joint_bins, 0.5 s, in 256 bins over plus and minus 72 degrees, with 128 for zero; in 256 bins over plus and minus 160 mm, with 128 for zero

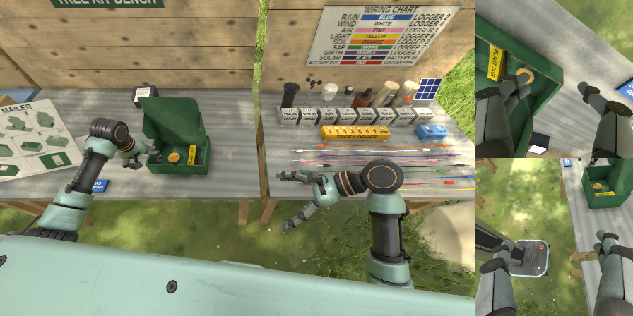R joints -4 15 130 69 -108 32, 338 -101 250, -6 74 -67, 100 8 -1, 126, tips 0 -74 146, 12 74 146, -12 73 147. L joints 5 37 101 36 -94 -48, 480 418 128, 18 2 -98, -57 82 -9, 75, tips 0 47 145, 12 -45 147, -12 -45 147. Torso joints 812. Base. Head 7 56. Camera 124 10 761, 55 7 -83, 12 -99 0

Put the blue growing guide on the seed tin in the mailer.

128 128 128 128 128 128 255 128 128 128 128 128 128 128 128 128 125 148 103 140 143 164 153 128 128 128 128 128 128 128 128 128 128 128 128 128 128 128
